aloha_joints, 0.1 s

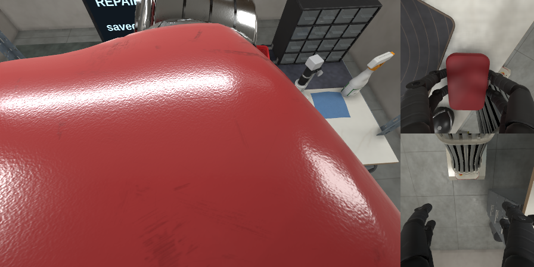R joints 51 18 -86 108 52 -93 -2, 326 2 204, 0 0 -100, 0 100 0, 126, tips 18 -74 147, 18 74 147, -18 74 147, -18 -74 147. L joints -17 40 -20 102 30 -70 140, 241 351 15, 0 0 -100, 42 -91 0, 64, tips 18 40 147, 18 -40 147, -18 -40 147, -18 40 147. Torso joints 643. Camera 17 65 798, 3 47 -88, 100 -7 0
[-0.305, 0.698, -0.357, 1.777, 0.519, -1.228, 2.439, 0.51, 0.018, 0.040, 0.147, 0.018, -0.040, 0.147, -0.018, -0.040, 0.147, -0.018, 0.040, 0.147, 0.887, 0.319, -1.506, 1.891, 0.903, -1.620, -0.038, 1.00, 0.018, -0.074, 0.147, 0.018, 0.074, 0.147, -0.018, 0.074, 0.147, -0.018, -0.074, 0.147, 0.643]

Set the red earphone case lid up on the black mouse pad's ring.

[-0.305, 0.697, -0.358, 1.776, 0.519, -1.228, 2.439, 0.39, 0.018, 0.037, 0.146, 0.018, -0.035, 0.146, -0.018, -0.035, 0.146, -0.018, 0.035, 0.146, 0.887, 0.319, -1.506, 1.891, 0.903, -1.620, -0.038, 1.00, 0.018, -0.074, 0.147, 0.018, 0.074, 0.147, -0.018, 0.074, 0.147, -0.018, -0.074, 0.147, 0.643]
